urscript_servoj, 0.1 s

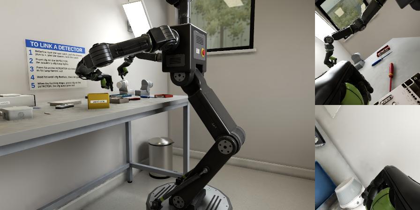R joints 81 33 -70 61 57 -65 11, 695 -277 1000, 5 -20 -98, 98 21 0, 0, tips 21 44 81, 17 47 124, 6 43 74, -10 40 66, -22 38 60. L joints 61 54 -73 85 143 -66 -89, 446 157 927, -6 -51 -86, 9 86 -51, 0, tips 21 -44 80, 17 -48 125, 6 -44 74, -10 -41 66, -22 -39 60. Torso joints 428. Base. Camera -474 1201 988, 49 -86 -12, -87 -49 -1
servoj([1.4177, 0.5842, -1.2151, 1.0570, 1.0012, -1.1391, 0.1882]) # right
rq_move(255) # right
set_thumb([0.021, 0.044, 0.081]) # right
set_index([0.017, 0.047, 0.124]) # right
set_middle([0.006, 0.043, 0.074]) # right
set_ring([-0.010, 0.040, 0.066]) # right
set_little([-0.022, 0.038, 0.060]) # right
servoj([1.0602, 0.9490, -1.2752, 1.4782, 2.5023, -1.1486, -1.5594]) # left
rq_move(255) # left
set_thumb([0.021, -0.044, 0.080]) # left
set_index([0.017, -0.048, 0.125]) # left
set_middle([0.006, -0.044, 0.074]) # left
set_ring([-0.010, -0.041, 0.066]) # left
set_little([-0.022, -0.039, 0.060]) # left
set_torso([0.428])
set_base([0.000, 0.000, 0.0000])

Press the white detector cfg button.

servoj([1.4074, 0.5818, -1.2148, 1.0491, 0.9979, -1.1268, 0.1856]) # right
set_index([0.017, 0.048, 0.125]) # right
set_middle([0.006, 0.043, 0.075]) # right
set_ring([-0.010, 0.040, 0.067]) # right
set_middle([0.006, -0.044, 0.075]) # left
set_base([0.000, 0.000, -0.0001])
